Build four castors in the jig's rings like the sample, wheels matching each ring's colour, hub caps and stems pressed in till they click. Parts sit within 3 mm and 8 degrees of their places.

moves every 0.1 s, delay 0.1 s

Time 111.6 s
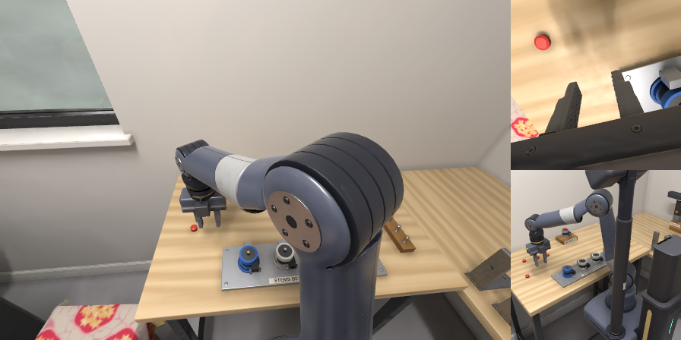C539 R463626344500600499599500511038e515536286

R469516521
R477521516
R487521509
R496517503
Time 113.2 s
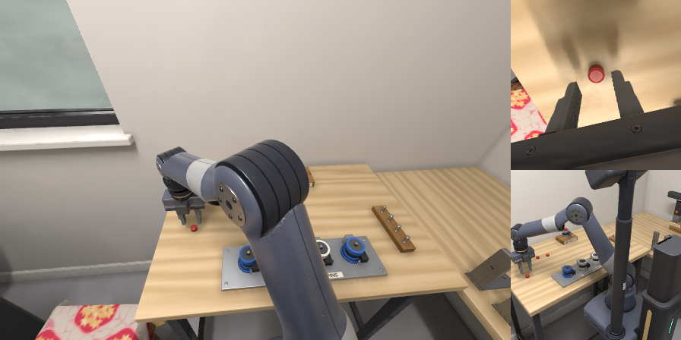C539 R448637354500600500599500511038e501546298

R502519499
R501516499
R501509499
hold
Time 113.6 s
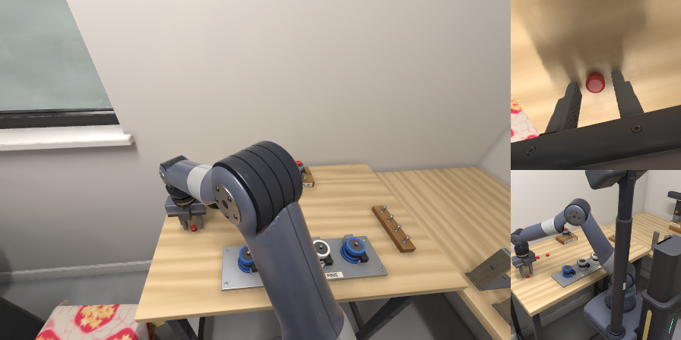C539 R448645354500600500599500511038e499547300

R501499500
R500499500500500501462
hold
hold
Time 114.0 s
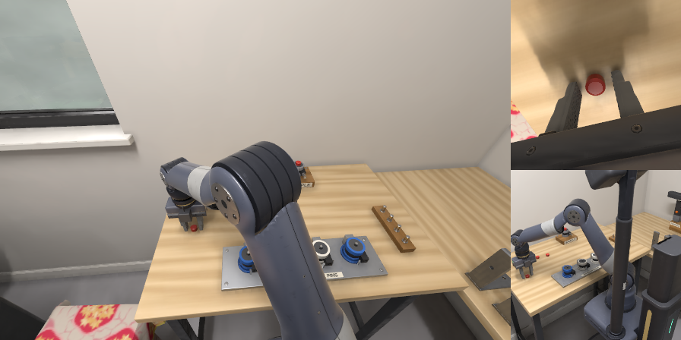C539 R448645354500600500599500511035e499548300

hold
hold
hold
R502498499
R504491498
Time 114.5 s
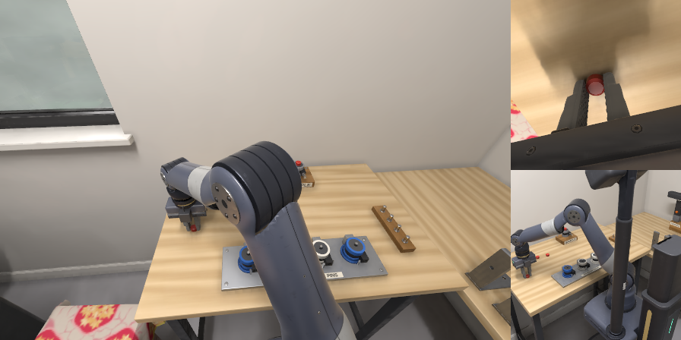C539 R448645354500600500599500511020e499547300

R507484496
R518480489
R529480481
R537479475
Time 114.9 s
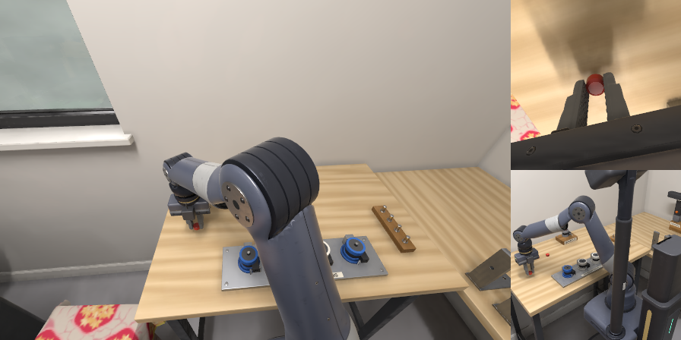C539 R453639351499600500599501511020e504544296

R541480473
R542480472
R543480472
R543481472
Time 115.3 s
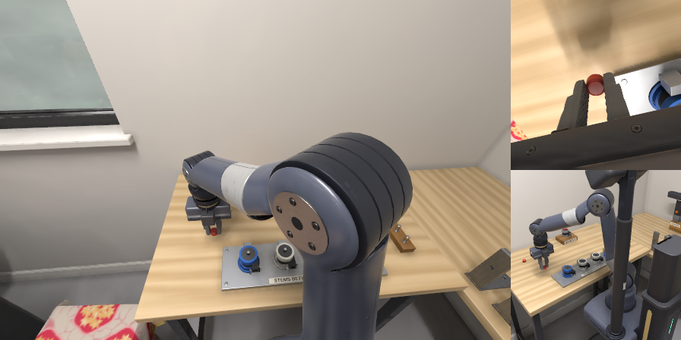C539 R471630340499600500599501511020e518535283

R543482473
R540486474
R536492477500499499500
R525501484
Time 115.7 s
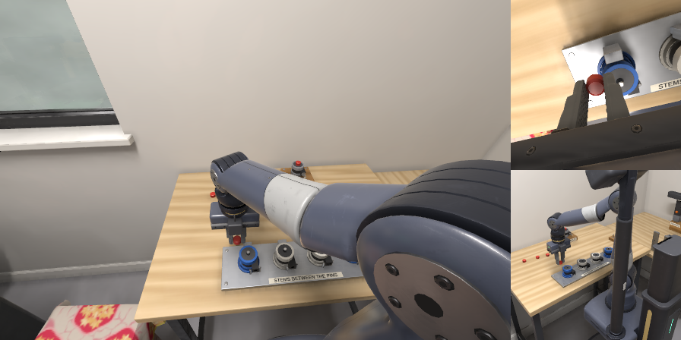C539 R488624328499600501599501511020e532531267

R515508491
R507507496
hold
R500500500
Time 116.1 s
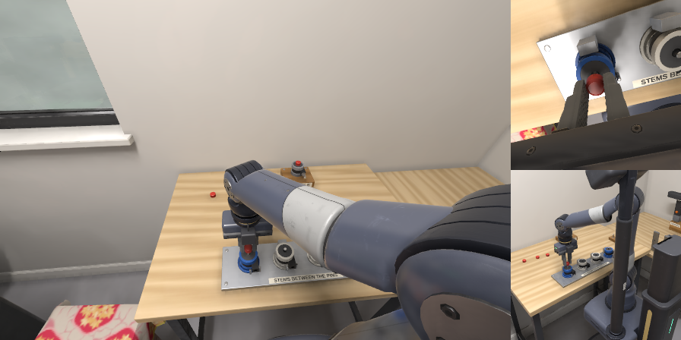C539 R494626325500600500599500512020e536531262

hold
hold
hold
R500500501
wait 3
R501505499
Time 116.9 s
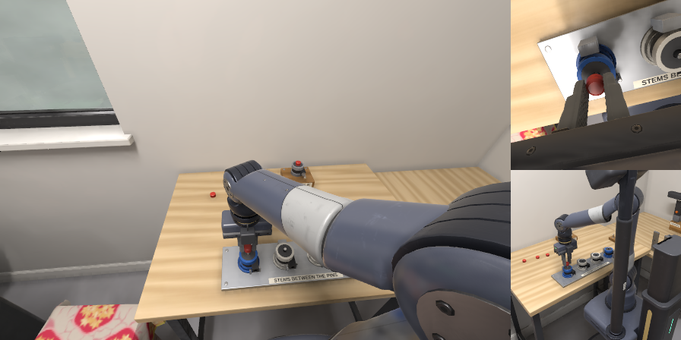C539 R494626325500600500599500512020e536531262

R501509499
R501509499
R500507500
hold
